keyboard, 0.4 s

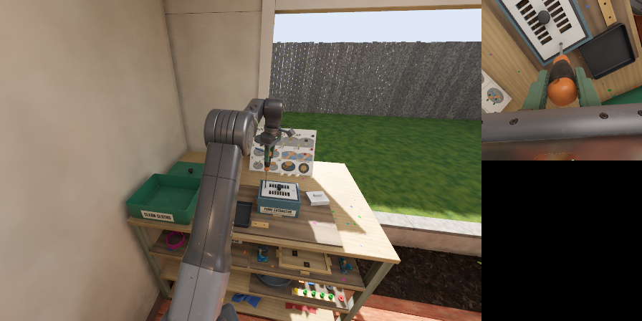R 128 428 733, -2 100 0, -57 -1 -82, 33. Camera 1577, 0 52 86, 100 0 0

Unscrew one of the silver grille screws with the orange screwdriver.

> f8 w2 q24 x10
